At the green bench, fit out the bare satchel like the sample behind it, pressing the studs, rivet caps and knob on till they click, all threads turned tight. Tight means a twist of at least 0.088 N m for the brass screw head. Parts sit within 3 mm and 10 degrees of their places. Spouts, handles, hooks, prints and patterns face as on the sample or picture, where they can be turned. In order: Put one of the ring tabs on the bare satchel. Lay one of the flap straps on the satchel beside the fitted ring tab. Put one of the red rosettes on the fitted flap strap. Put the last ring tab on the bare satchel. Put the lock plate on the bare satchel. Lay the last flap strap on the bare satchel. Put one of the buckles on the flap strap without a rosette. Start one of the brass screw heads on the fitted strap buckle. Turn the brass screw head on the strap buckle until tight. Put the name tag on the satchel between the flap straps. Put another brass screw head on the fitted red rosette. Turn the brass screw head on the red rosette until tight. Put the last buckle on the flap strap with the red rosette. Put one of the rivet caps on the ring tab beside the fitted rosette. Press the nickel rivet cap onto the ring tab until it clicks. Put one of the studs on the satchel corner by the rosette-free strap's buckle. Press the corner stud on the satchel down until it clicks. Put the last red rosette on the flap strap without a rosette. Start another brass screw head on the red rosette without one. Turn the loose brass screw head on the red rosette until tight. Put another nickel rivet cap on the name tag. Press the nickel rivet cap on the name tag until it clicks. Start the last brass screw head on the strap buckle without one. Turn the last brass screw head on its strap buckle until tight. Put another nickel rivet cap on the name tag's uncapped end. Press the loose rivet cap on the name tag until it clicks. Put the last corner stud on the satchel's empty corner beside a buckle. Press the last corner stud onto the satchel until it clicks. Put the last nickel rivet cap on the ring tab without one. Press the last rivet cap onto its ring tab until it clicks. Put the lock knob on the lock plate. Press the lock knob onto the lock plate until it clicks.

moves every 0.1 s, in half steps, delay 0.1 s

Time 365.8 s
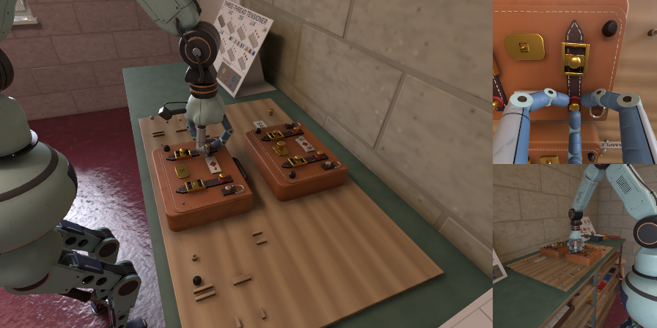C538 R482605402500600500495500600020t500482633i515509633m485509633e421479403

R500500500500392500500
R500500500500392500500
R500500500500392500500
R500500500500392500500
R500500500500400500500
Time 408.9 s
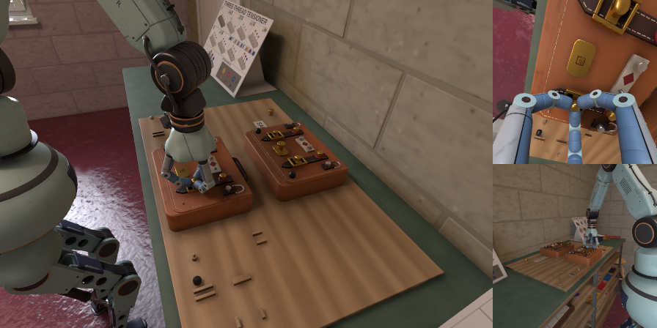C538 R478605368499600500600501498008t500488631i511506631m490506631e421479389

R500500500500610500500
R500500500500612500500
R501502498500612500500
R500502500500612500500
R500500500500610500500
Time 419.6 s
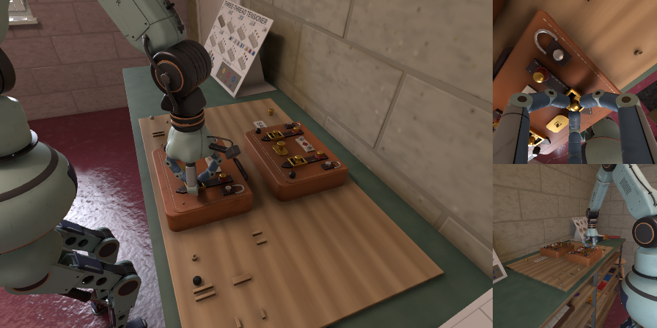C538 R478605368499600500425500434017t500483631i514509632m485508633e421479389

R500500500500394500500i501500500
R500500500500392500500
R500500500500392500500
R500500500500392500500
R500500500500394500500
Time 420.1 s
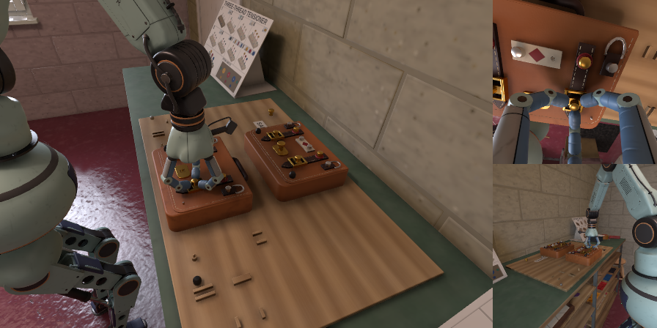C538 R478605368499600500515500401019t500482632i515509632m485509633e421479389

R500500500500394500500
R500500500500392500500
R500500500500392500500
R500500500500392500500
R500500500500392500500
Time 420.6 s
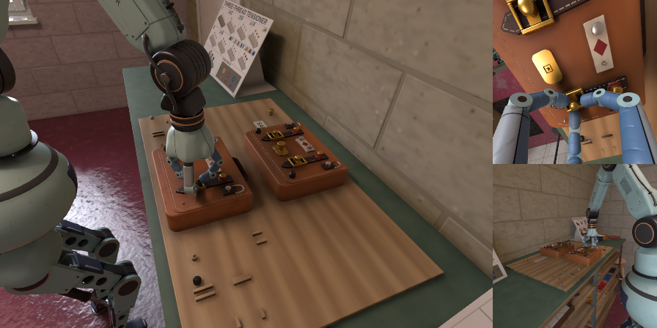C538 R478605368500600500595500468019t500482632i515509632m485509633e421479389

R500500500499392502500
R500500500499394502500
R500500500500394500500
R500500500500394500500
R500500500500392500500
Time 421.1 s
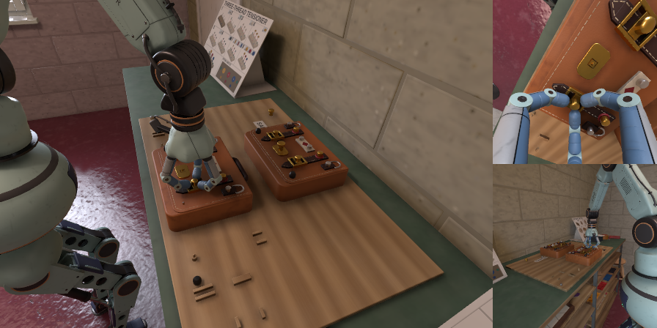C538 R478605368500600500578500562019t500482632i515509632m485509633e421479389

R500500500500392500500
R500500500500392500500
R500500500499392502500
R500500500499394502500
R500500500500392500500
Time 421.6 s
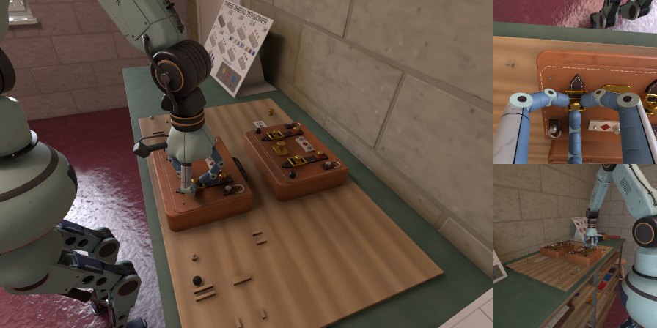C538 R478605368499600499490500599019t500482632i515509632m485509633e421479389

R500500500500392500500
R500500500500392500500
R500500500500398500500
R500500500500438500500
R500500500500478500500
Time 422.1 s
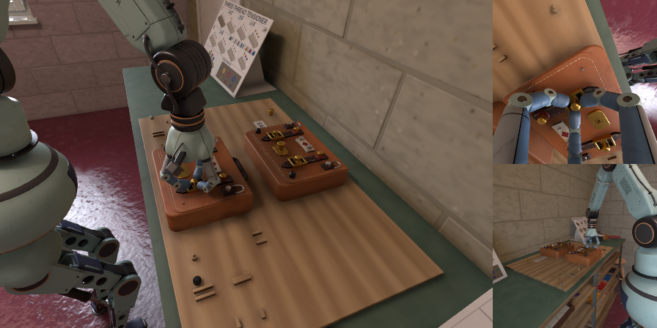C538 R478605368500600500418500557019t500482632i515509632m485509633e421479389

R500500500500496500500
hold
Rt500505500i496498500m505498500
R500500500500508500500
R500500500500514500500t500505500i496498500m505497500
R500500500500520500500t500504500i496497500m500499499
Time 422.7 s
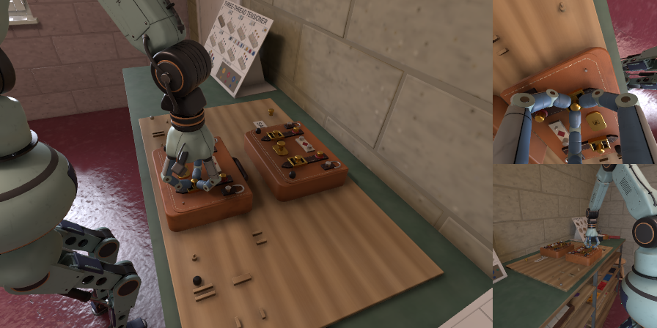C538 R478605368499600500419500558012t500486632i513507633m488507633e421479389

R500500500500528500500t500500499i498499499m502498498
R500500500500544500500t500503497i494497495m506496495
R500500500500560500500t500504496i492496494m509495494
R500500500500580500500
R500498500500596500500t500505497i492496495
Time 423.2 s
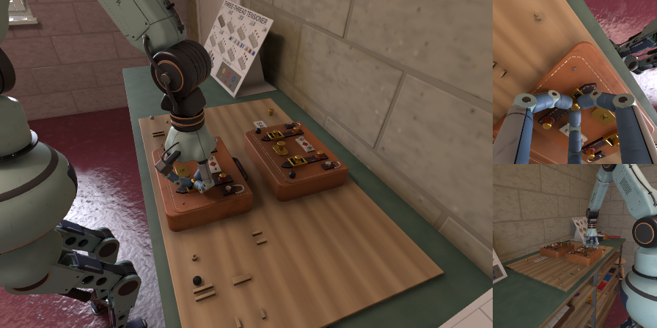C538 R478605368499600500448500585009t500488632i511506632m489506632e421479389

R500498500500604500500t500506497i491496494m509495494
R500498500500604500500t500506496i490495493m510494493
R500498500500604500500
R500498500500604500500
R500498500500604500500
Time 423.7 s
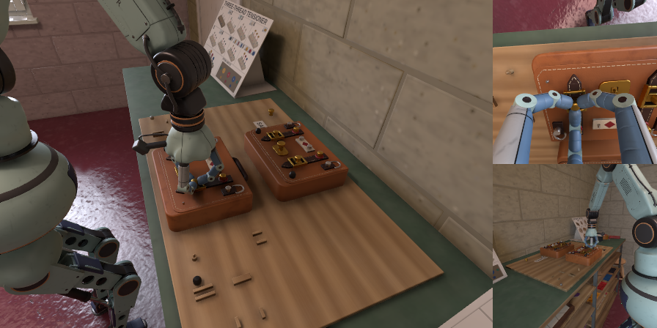C538 R478605368499600500541500591009t500488632i511506632m489506632e421479389

R500498500500604500500
R500498500500604500500
R500498500500604500500
R500498500500604500500
R500498500500604500500
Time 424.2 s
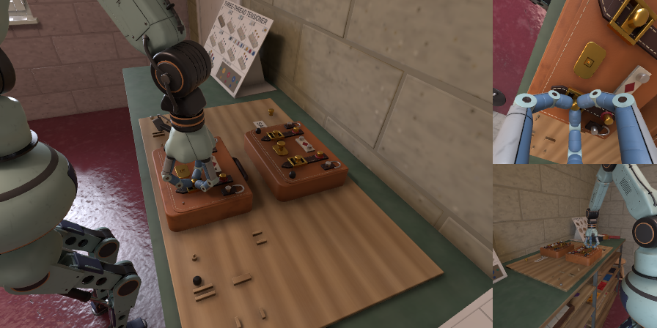C538 R478605368499600500598501518009t500488632i511506632m489506632e421479389

R502498501500604500500
R502498501500606500500
R500498500500604500500
R500498500498606499500
R500498500498604499500
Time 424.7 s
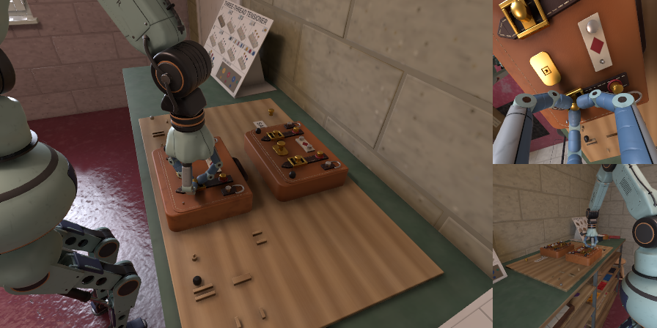C538 R478605368499600500570500429009t500487632i511505632m489506632e421479389

R502498501500604500500
R502498501501604498500
R501498498501604498500
R501498498500606500500
R502498501500604500500
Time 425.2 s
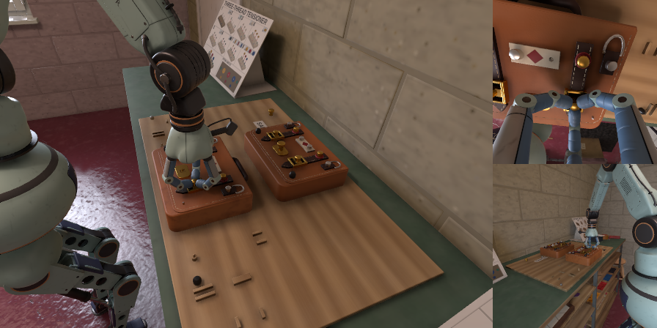C538 R478605368500600500480500402009t500487632i511505632m489506632e421479389

R502498501500604500500
R501498498500606500500
R501498498500606500500
R501498498498604499500
R501498498498604499500
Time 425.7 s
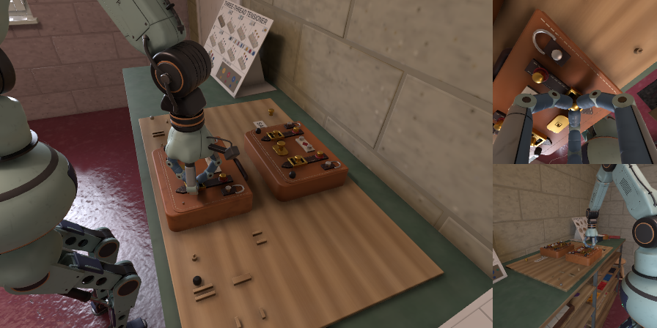C538 R478605368499600500412499453009t500488632i511506632m489506632e421479389

R501498498500598500500
R501498498500560500500
R501498498500522500500
Ri490496492m510495493
hold
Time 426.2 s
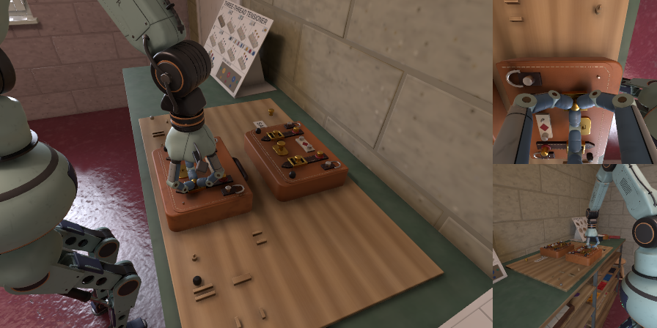C538 R478605368500600500401500517009t500488632i511506632m489506632e421479389

Rt500505496i492497494m507496495
R500498500500492500500t500502499i497499498m503498498
R500498500500482500500t500499500i501500500m499500500
R500498500500468500500t500496500i503501500m498502500
R500500500500450500500t500496500i503501500m497502500
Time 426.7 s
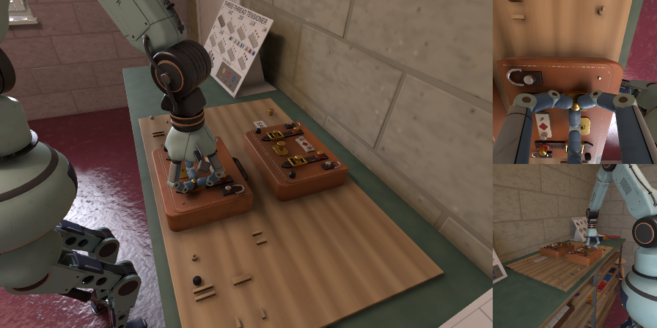C538 R478605368500600500401500511011t500487632i512507632m488506633e421479389

R500500500500426500500t500497500
R500500500500404500500
R500500500500394500500i501501500m499501500
R498500499500392500500t500499501
R498500499500392500500
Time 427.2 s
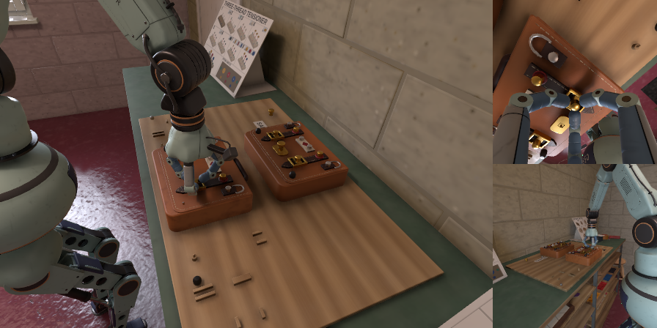C538 R478605368500600500425500434018t500483632i515508632m485509633e421479389

R500500500500392500500
R500500500499392502500
R500500500499392502500
R500500500500392500500
R500500500502394501500
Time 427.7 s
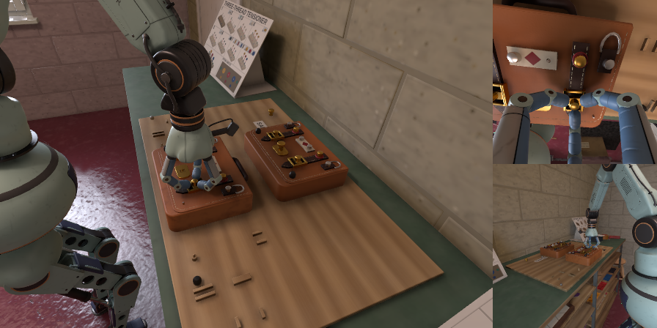C538 R478605368500600499515499401019t500482633i515508632m485509633e421479389

R500500500502392501500
R500500500500392500500
R500500500500392500500
R500500500500392500500
R500500500500394500500
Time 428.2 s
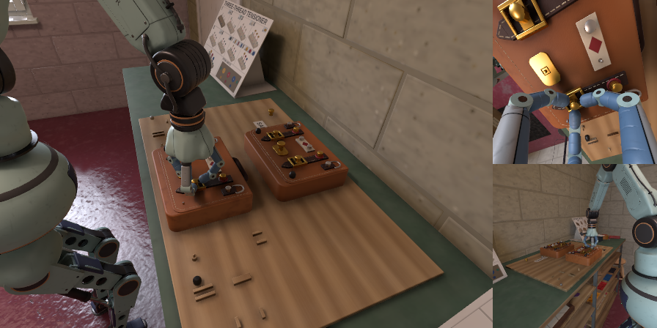C538 R478605368500600500587500451019t500482633i515508632m485509633e421479389

R500500500500392500500
R500500500500392500500
R500500500500392500500
R500500500499392502500
R500500500499392502500
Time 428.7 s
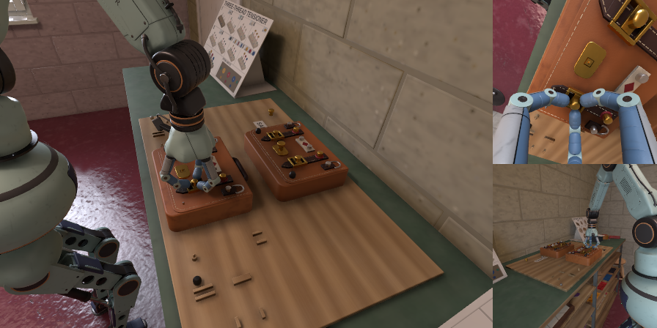C538 R478605368500600500588500547019t500482633i515508632m485509633e421479389

R500500500500392500500
R500500500500392500500
R500500500500392500500
R500500500500392500500
R500500500500392500500
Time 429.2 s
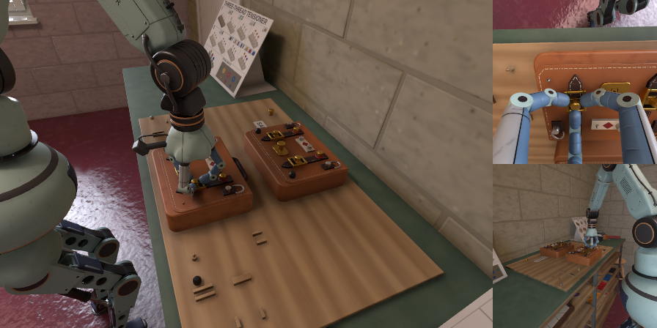C538 R478605368500600500508500600019t500482633i515508632m485509633e421479389

R500500500500392500500
R500500500500392500500
R500500500500400500500
R500500500500438500500
R500500500500476500500
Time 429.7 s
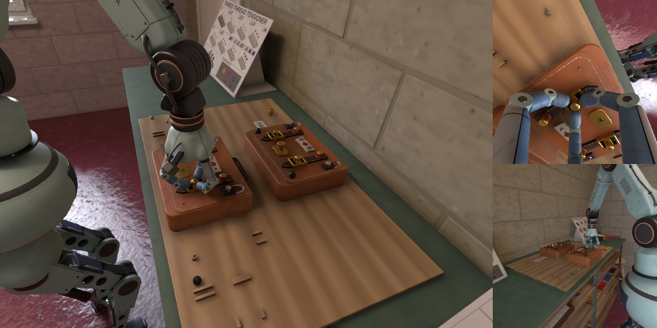C538 R478605368500600500418500557019t500482633i515508632m485509633e421479389

hold
hold
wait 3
R500502500
hold
hold
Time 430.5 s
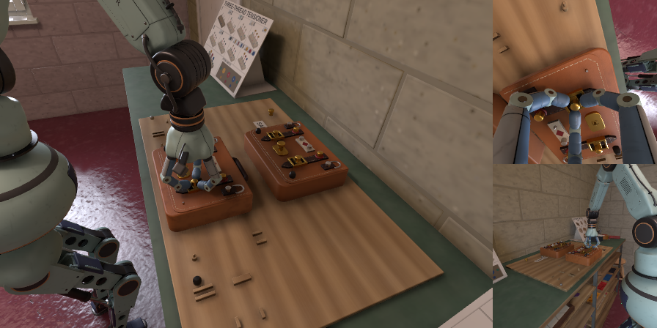C538 R478605368500600500415500553019t500482633i515508632m485509633e421479389

hold
R500500500500508500500t500505500i496498500m505497500
R500500500500514500500
R500500500500520500500t500505500i496498500
R500500500500528500500t500505500i496498500m500500499
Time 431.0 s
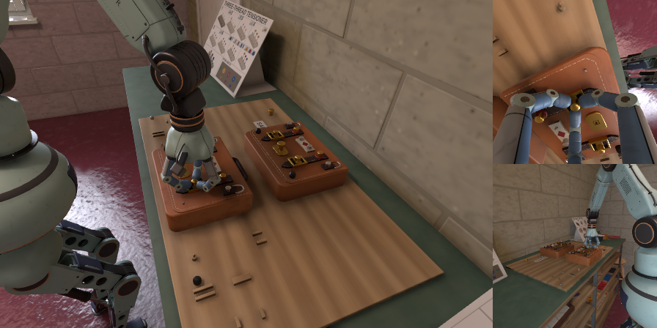C538 R478605368500600500419500559012t500486633i513507633m488507633e421479389

R500500500500544500500t500501498i497499498m503498497
R500500500500560500500t500504496i493497495m507495495
R500500500500580500500t500505495i491495493m510493493
R500500500500598500500t500506496i491495493m510494493
R500498500500604500500t500506496i490495493m510494493
